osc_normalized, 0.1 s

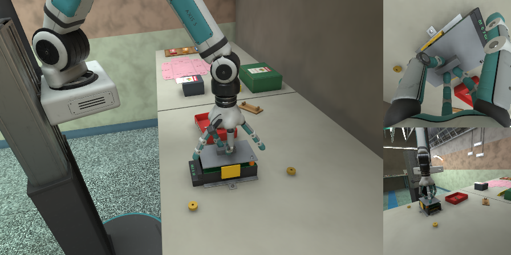R 410 -314 97, -1 0 -100, 35 94 0, 26, tips 0 -22 146, 100 -32 139, 12 17 146, -12 17 146, -101 -33 139. Base. Camera 63 -825 555, 36 77 -52, 88 -47 -9

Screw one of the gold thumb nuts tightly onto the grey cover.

[0.030, -0.021, 0.074, -0.001, 0.000, 0.035, 0.64, 0.000, 0.000, 0.000, 0.011, -0.005, -0.007, 0.000, 0.000, 0.000, -0.001, 0.008, 0.004, -0.010, -0.004, -0.008, 0.000, 0.000, 0.000]
